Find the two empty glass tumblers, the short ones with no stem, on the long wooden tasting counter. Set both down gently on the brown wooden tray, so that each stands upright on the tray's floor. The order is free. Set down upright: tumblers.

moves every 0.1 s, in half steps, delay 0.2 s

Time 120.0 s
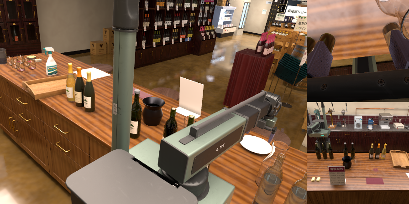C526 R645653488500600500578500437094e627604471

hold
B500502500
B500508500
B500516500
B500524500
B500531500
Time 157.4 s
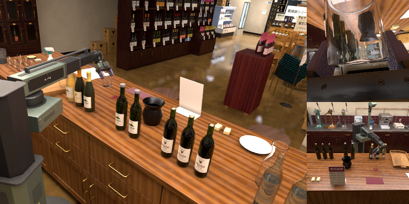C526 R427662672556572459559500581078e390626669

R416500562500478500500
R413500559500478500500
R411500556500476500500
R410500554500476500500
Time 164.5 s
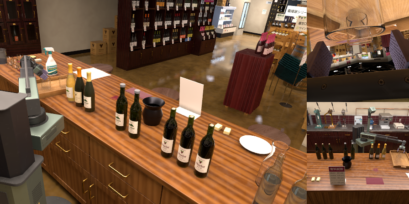C526 R297686712566571526464500593094e276650677

R500448500e500458500
R500450500e500458500
R500450500e500458500
R500450500e500458500
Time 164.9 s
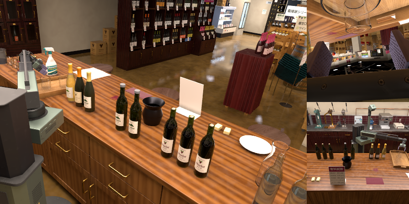C526 R297676712566570526464500593094e276640677

R500454500e502458501
R500464500e505458504
R500478500e504474501
hold
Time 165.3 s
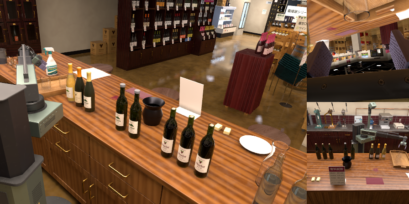C526 R297667712566571525464500593094e276633677

hold
hold
hold
hold
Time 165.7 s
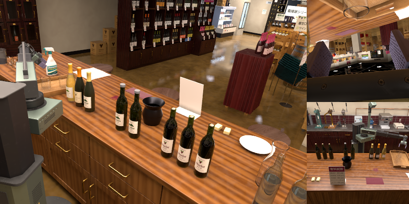C526 R297665712565572525464500593094e277630677

hold
hold
hold
hold
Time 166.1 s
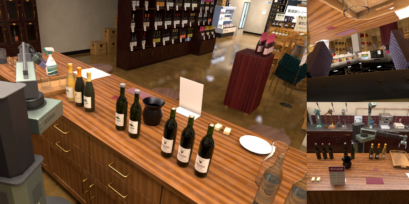C526 R297665712565572525464500593094e277630677

hold
hold
hold
hold
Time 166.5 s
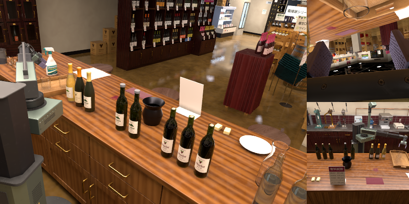C526 R297665712565572525464500593094e277630677

done
